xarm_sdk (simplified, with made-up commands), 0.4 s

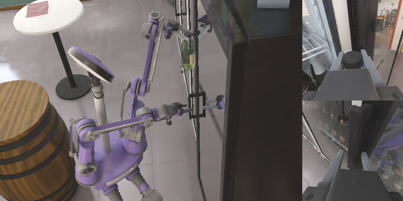R 106 475 956, -8 86 -51, 100 9 0, 42. L 52 556 1395, 96 24 -14, 25 -97 0, 39. Camera 1251 -474 2464, -62 38 -69, 60 79 -11
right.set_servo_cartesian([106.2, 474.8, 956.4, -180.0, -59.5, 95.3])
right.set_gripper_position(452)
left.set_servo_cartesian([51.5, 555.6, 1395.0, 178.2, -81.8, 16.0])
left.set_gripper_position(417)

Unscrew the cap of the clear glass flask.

right.set_servo_cartesian([135.6, 403.6, 990.1, -168.9, -59.1, 79.6])
right.set_gripper_position(483)
left.set_servo_cartesian([51.2, 554.1, 1396.7, 178.7, -81.8, 15.5])
left.set_gripper_position(317)
